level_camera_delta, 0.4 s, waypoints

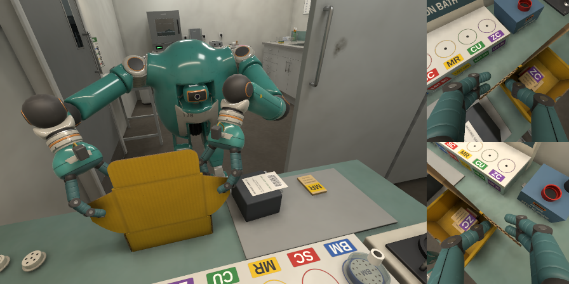R -251 329 309, 45 82 -35, -59 -2 -80, 24, tips 0 -21 145, 12 19 147, -12 20 147. L -12 329 362, -27 81 -52, -89 0 47, 24, tips 0 21 146, 12 -20 146, -12 -20 147. Base. Camera 504, -3 51 86, 100 5 0

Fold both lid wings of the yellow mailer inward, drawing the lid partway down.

R500500508500535499501t500500500i500500500m500500500 L496500508501466501499t500501499i500501500m500501499 B500500500
